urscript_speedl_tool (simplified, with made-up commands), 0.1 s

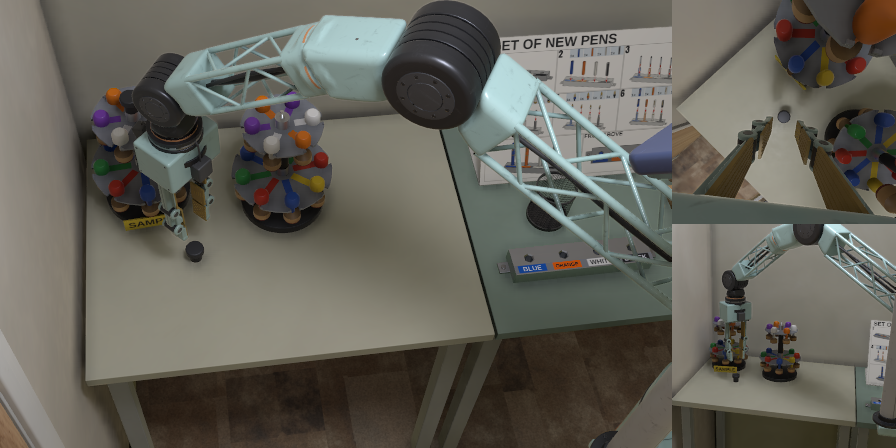R -205 1380 955, 1 100 0, 62 0 79, 46. Camera 2296, 4 82 57, 100 -5 0

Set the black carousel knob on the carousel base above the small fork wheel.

speedl(in_tool([0.000, -0.004, 0.136, 0.01, 0.01, -0.56]), a=5)
rq_move(188)
